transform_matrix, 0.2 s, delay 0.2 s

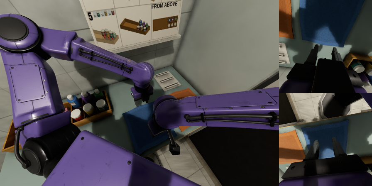R 258 -4 932, 0 0 -100, -73 68 0, 44. L 374 120 932, 0 0 -100, -73 68 0, 47. Base. Head 22 54. Camera 118 28 1390, 54 22 -81, 38 -93 0
right matrix: -0.682 -0.731 -0.002 0.258 -0.731 0.682 -0.002 -0.004 0.003 0.000 -1.000 0.932; gripper: 0.044
left matrix: -0.683 -0.731 -0.001 0.374 -0.731 0.683 0.001 0.120 0.000 0.001 -1.000 0.932; gripper: 0.047
base: 0.000 0.000 0.000
head: 0.386 0.942

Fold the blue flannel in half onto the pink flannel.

right matrix: -0.691 -0.722 -0.002 0.260 -0.722 0.691 -0.003 -0.004 0.004 0.000 -1.000 0.888
left matrix: -0.692 -0.722 -0.001 0.379 -0.722 0.692 0.002 0.117 -0.001 0.002 -1.000 0.888
